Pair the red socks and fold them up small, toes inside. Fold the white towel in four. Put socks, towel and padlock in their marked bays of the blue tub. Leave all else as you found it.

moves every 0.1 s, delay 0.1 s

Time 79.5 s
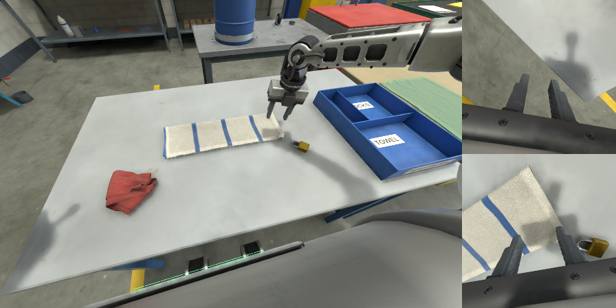C554 R544596361496600505600505498055e594520309 L372579280480597513564524427031e374524201 E486554

R497500505497485497500
R498500504498488497500
R499500503499492498500
hold
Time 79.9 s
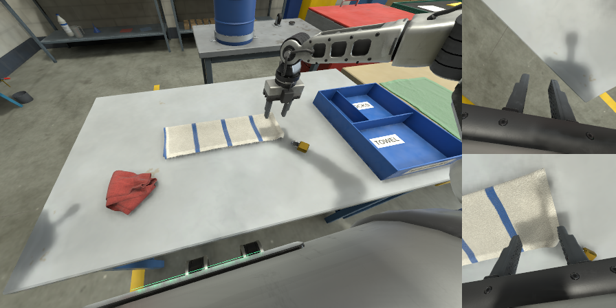C554 R542596362499600501599501517055e590520312 L372580280480597513564524427031e374524201 E486554

R500500500500499500500
hold
hold
R500506503500500501500
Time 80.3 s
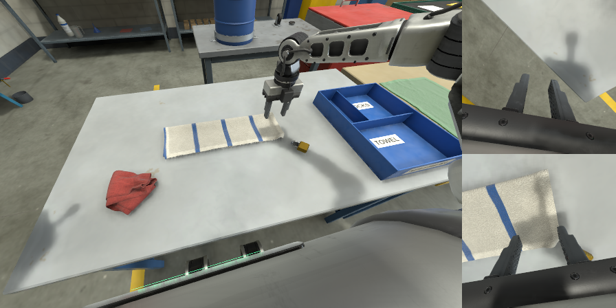C554 R542596363500600500598500521055e590521312 L372580280480597513564524427031e374524201 E486554

R501513505499500502500
R502521506499500503500
R502525507499501503500
R502525506500501503500
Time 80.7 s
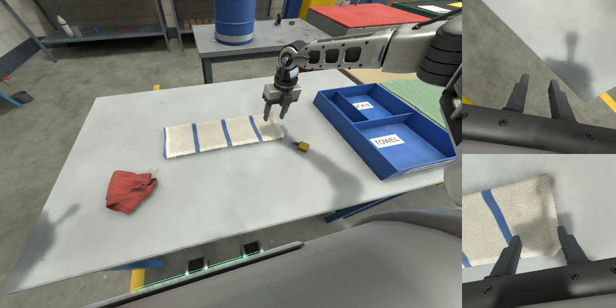C554 R543603365497600499598503521055e589524313 L372580280480597513564524427031e374524201 E486554

R501522503500500502500
R501517501
R499512500500500500487
R498507500
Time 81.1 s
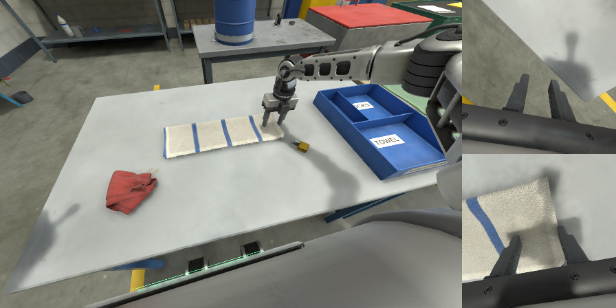C554 R543612366495600499598505520042e587529314 L372580280480597513564524427031e374524201 E486554

R497503500500500500486
R497501499
R497501499500500500490
R496501499500500500490
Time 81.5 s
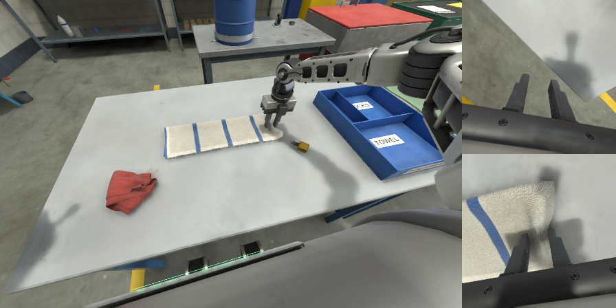C554 R542612366495600499598505520019e586530314 L372580280480597513564524427031e374524201 E486554

R496501499500500500491
R496501499500500500491
R497501499500500500494
R498501499500500500494
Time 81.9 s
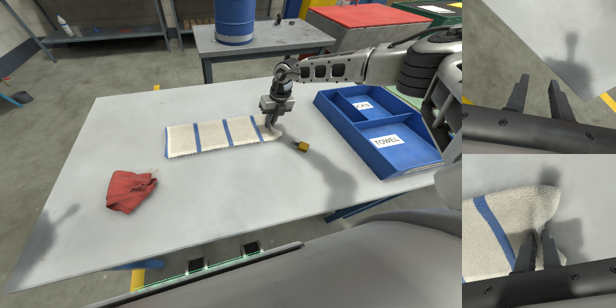C554 R541612366495600499598505520009e586530314 L372580280480597513564524427031e374524201 E486554

R499502499500500500495
hold
hold
R493495498499500501500
R486486496499500503500
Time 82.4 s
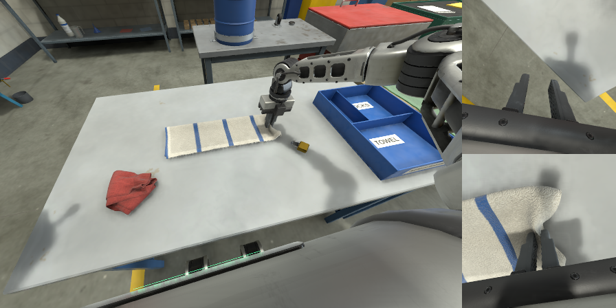C554 R540612366495600500598505520009e586529314 L372580280480597514564524427031e374524201 E486554

R476473494499500505500
R469463493499500506500e495482502
R464458493498499506500
R462458492498499507500
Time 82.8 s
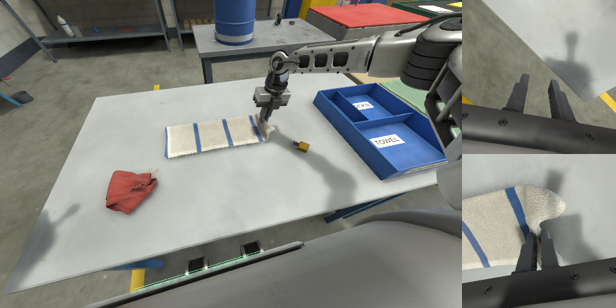C554 R531602363489599498597511520008e585525315 L372579280480597513564524427031e374524201 E486554

R459460491498500508500
R456464490498500508500
R451471490498500509500
R448479489498500510500
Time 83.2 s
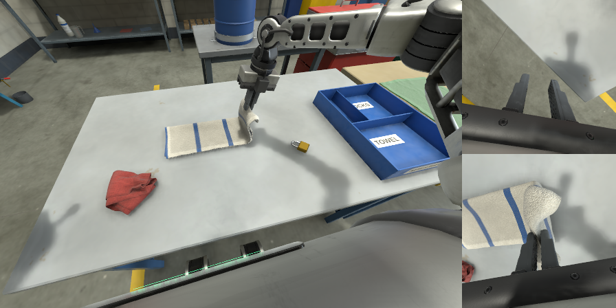C554 R514585360479598496596521520008e580519316 L372579280480597513564524427031e374524201 E486554

R446490489498500510500e476502507
R445501488498500510500e473504507
R447512489498500509500
R451519490499500507500
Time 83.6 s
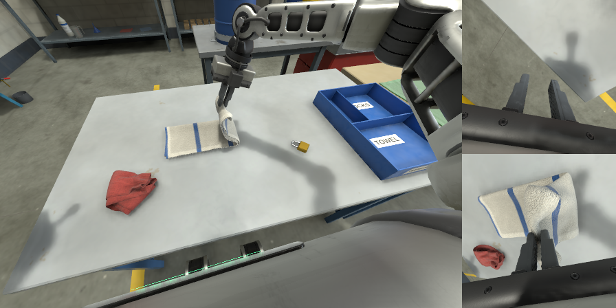C554 R491580355466594493592535519008e569519319 L372579280480597513564524427031e374524201 E486554

R455524491499500505500
R459528491500500504500
R464531492
R467532493500500501500
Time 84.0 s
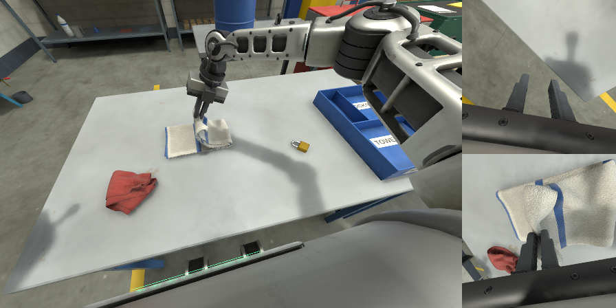C554 R470591351459591491589542519008e553528321 L372579280480597513564524427031e374524201 E486554

R471532494
R475530495
R483525497
R491519498
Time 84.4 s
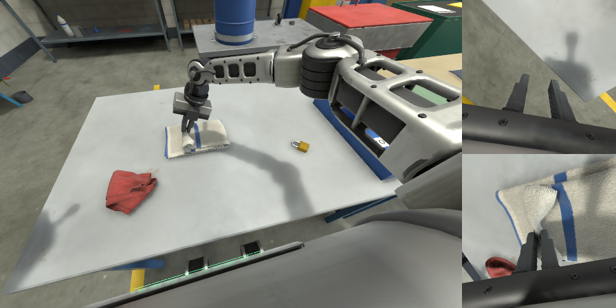C554 R458604348459591491589542519008e541536319 L372579280480597513564524427031e374524201 E486554

R497510499
R499504500
hold
hold
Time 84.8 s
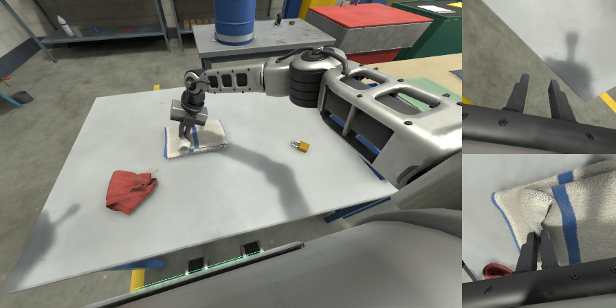C554 R456607348459591492589542518008e540538319 L372579280480597514564524427031e374524201 E486554

R496500498500500500510
R491499497500500500524
R487497497
R484495497
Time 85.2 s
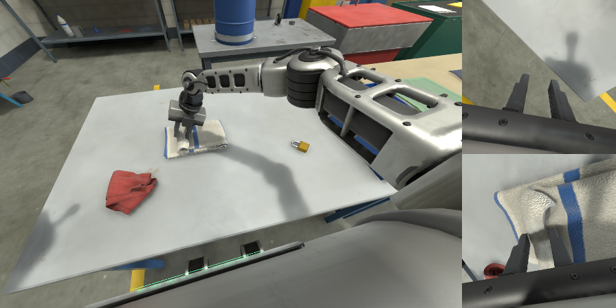C554 R454607348459591492589542518032e538538319 L372579280480597513564524427031e374524201 E486554

R478495495
R472495494
R471490493
R473480494
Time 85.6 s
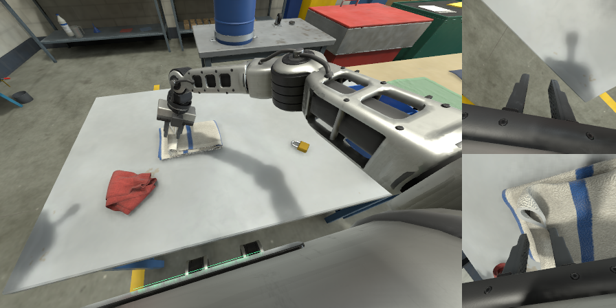C554 R444605346459591492589542518032e526538315 L372579280480597513564524427031e374524201 E486554

R479466494499502500503
R485457493498504500508
R490467489496509499500
R492483485494514499506e501483501
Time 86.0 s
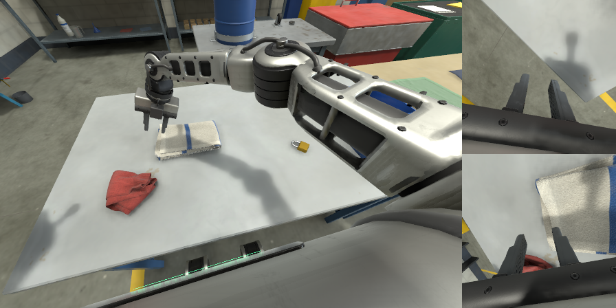C554 R436590343459591492590542514040e522530314 L372579280480597513564524427031e374524201 E486554

R493495482493516499500 Le499502500
R494500483493516499507
R495503483493516499500
R494501483493516499506
